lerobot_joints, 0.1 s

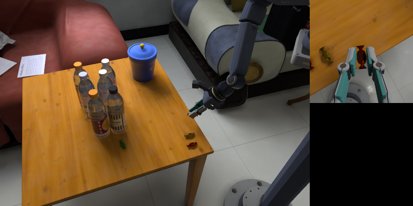R joints 46 107 23 108 -14 -48 116, 433 15 587, 53 18 -83, 32 -95 0, 17. Camera 251 716 1355, 32 -62 -71, -88 -47 1
{"j1.pos": 45.5, "j2.pos": 106.9, "j3.pos": 23.4, "j4.pos": 108.3, "j5.pos": -13.6, "j6.pos": -48.0, "j7.pos": 116.3, "grip.pos": 18}

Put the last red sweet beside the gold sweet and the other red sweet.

{"j1.pos": 41.5, "j2.pos": 107.5, "j3.pos": 25.0, "j4.pos": 109.1, "j5.pos": -11.4, "j6.pos": -49.5, "j7.pos": 114.7, "grip.pos": 16}
